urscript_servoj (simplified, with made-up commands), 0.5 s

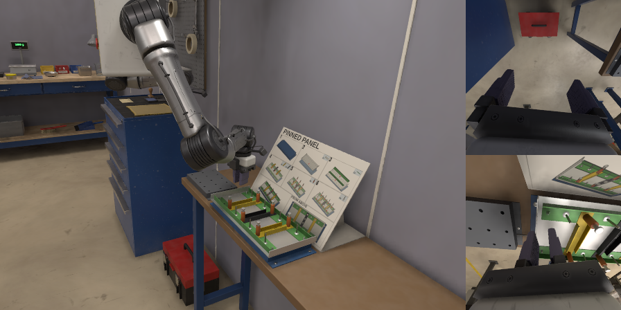R joints 19 32 -58 102 33 -84 27, 361 -159 92, 0 0 -100, 46 -89 0, 20. L joints -27 45 7 126 43 -94 20, 265 410 210, 0 0 -100, 0 -100 0, 94. Torso joints 632. Base. Camera -41 -1246 625, 30 89 -35, 95 -31 3
right: servoj([0.3253, 0.5650, -1.0176, 1.7752, 0.5730, -1.4723, 0.4715])
right: rq_move(201)
left: servoj([-0.4629, 0.7833, 0.1277, 2.1950, 0.7550, -1.6474, 0.3475])
left: rq_move(0)
set_torso([0.632])
set_base([0.000, 0.000, 0.0000])

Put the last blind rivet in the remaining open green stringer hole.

right: servoj([0.2451, 0.5220, -0.9422, 1.8062, 0.5013, -1.5214, 0.8170])
left: servoj([-0.4629, 0.7839, 0.1285, 2.1956, 0.7559, -1.6482, 0.3477])
set_base([0.000, 0.000, -0.0001])
